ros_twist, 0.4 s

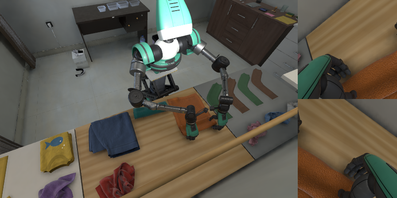R 567 -124 837, -29 14 -95, 94 -16 -31, 38, tips 15 20 124, 21 74 126, 4 74 125, -12 74 122, -27 76 109. L 601 51 838, -33 -4 -94, -93 17 31, 38, tips 15 -20 124, 21 -73 125, 4 -73 125, -12 -74 121, -28 -76 109. Base. Camera 767 -583 1738, -52 31 -80, 51 86 1

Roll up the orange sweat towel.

right_twist: {linear: {x: -0.001, y: 0.000, z: -0.009}, angular: {x: 0.00, y: 0.03, z: -0.02}}
right_gripper: {position: 0.039}
right_thumb: {thumb_x: 0.000, thumb_y: 0.000, thumb_z: 0.000}
right_index: {index_x: 0.000, index_y: 0.000, index_z: 0.000}
right_middle: {middle_x: 0.000, middle_y: 0.000, middle_z: 0.000}
right_ring: {ring_x: 0.000, ring_y: 0.000, ring_z: 0.000}
right_little: {little_x: 0.000, little_y: 0.000, little_z: 0.000}
left_twist: {linear: {x: -0.001, y: -0.001, z: -0.008}, angular: {x: -0.01, y: 0.02, z: 0.02}}
left_gripper: {position: 0.038}
left_thumb: {thumb_x: 0.000, thumb_y: 0.000, thumb_z: 0.000}
left_index: {index_x: 0.000, index_y: 0.000, index_z: 0.000}
left_middle: {middle_x: 0.000, middle_y: 0.000, middle_z: 0.000}
left_ring: {ring_x: 0.000, ring_y: 0.000, ring_z: 0.000}
left_little: {little_x: 0.000, little_y: 0.000, little_z: 0.000}
cmd_vel: {linear: {x: 0.000, y: 0.000}, angular: {z: 0.000}}
